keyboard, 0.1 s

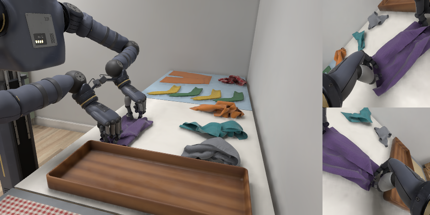R -157 382 716, 3 100 -1, 96 -3 -28, 8, tips 15 30 124, 16 63 125, 6 44 73, -10 40 66, -22 39 58. L -94 382 915, 3 100 -2, -90 4 44, 8, tips 15 -30 125, 15 -63 126, 6 -44 75, -10 -40 66, -22 -39 59. Base. Camera 401, 1 34 94, 100 -4 0

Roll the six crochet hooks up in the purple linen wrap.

-
